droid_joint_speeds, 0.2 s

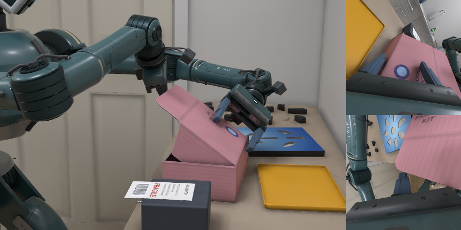R joints 94 19 -75 98 -76 66 63, 414 99 173, -1 63 -77, 28 -74 -61, 0. L joints 86 27 -90 49 -24 75 -42, 596 65 104, -12 -92 -38, -72 -19 67, 92. Torso joints 249. Base. Camera 810 -1018 411, -31 92 -24, 95 32 0

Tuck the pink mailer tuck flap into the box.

[-0.09, 0.00, -0.18, 0.03, -0.31, -0.22, 0.31, 0.99, -0.03, -0.14, 0.02, -0.30, 0.13, 0.18, 0.26, 0.16, 0.000, 0.000, 0.000, 0.00]
